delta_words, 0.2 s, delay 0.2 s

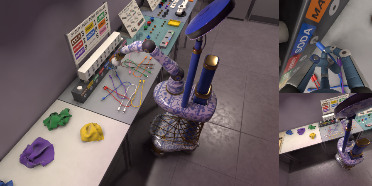R -271 1256 1449, -46 88 15, 83 48 -27, 15, tips 0 28 100, 9 1 145, -9 1 145. Base. Camera 2169, -1 74 67, 100 1 0

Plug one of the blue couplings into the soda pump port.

R left 15 up 3 away 6 tipaway 0 close 15t500500500i486497493m513499494 B500500500
